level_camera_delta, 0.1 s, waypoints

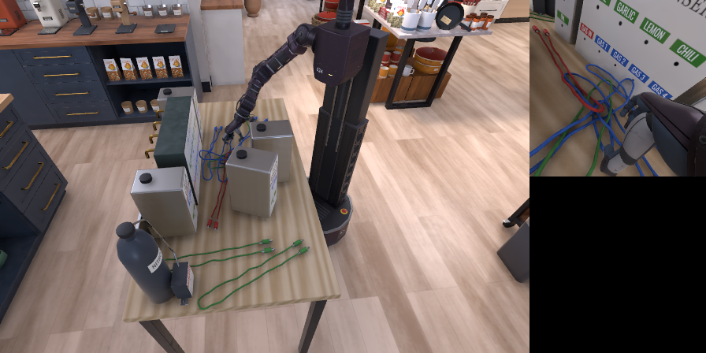R -158 901 1122, 7 98 -18, -94 0 -35, 33, tips 13 8 94, 13 71 94, 5 37 62, -8 34 55, -18 33 50. Base. Camera 1830, 0 71 70, 100 0 0

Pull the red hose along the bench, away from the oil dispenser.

R500503489500499500487t501511497i501490497m500501500r500499500l500499500 B500501500
